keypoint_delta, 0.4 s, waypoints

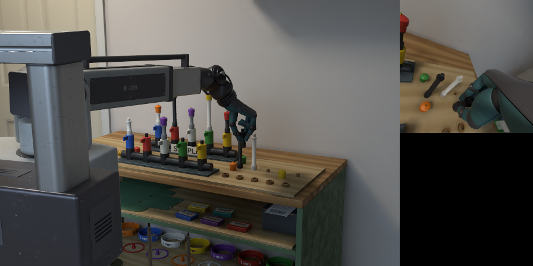R 134 406 1674, 0 100 0, 94 -1 35, 6, tips 15 37 122, 23 59 122, 6 56 123, -8 28 65, -16 31 57. Base. Camera 1384, 0 23 97, 100 1 0

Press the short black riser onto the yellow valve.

R411473504504500502493500498t500515493i499493498m499492496r500501498l501500501 B500500500
